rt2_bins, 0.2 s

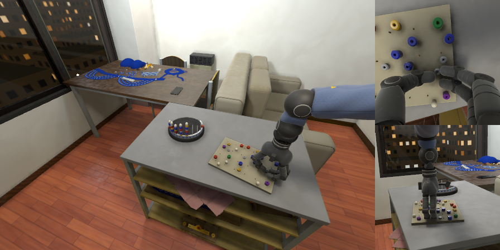R 598 -311 19, 1 -1 -100, -63 -78 0, 7, tips 0 -15 158, 15 14 160, -15 14 160. Base. Camera 141 1 623, 79 8 -61, 9 -100 -1

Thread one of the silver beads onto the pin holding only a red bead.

0 128 128 128 128 128 128 244 128 128 127 128 128 128 128 128 127 128 128 128
